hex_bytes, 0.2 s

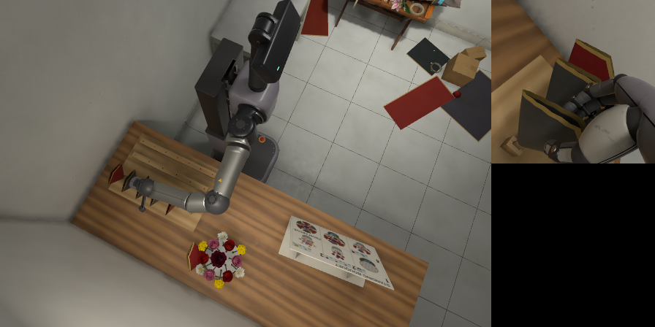R -457 1272 186, -1 100 -3, -90 1 44, 33, tips 13 17 104, 18 62 105, 3 61 105, -10 62 102. Base. Camera 1427, 1 97 23, 100 -1 0

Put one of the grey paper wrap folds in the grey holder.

7FC7FC7D4800800800B327FF8198007FA7E68008007DF8008007E0800800800800
